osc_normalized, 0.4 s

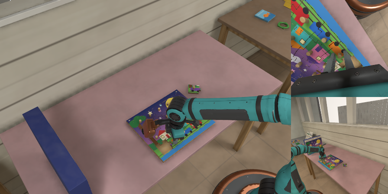R 480 286 28, 0 0 -100, -94 34 0, 26. Camera -29 746 1099, 56 -33 -76, -51 -86 0

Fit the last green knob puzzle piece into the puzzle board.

[0.018, -0.020, 0.108, 0.000, 0.000, 0.000, 0.54]
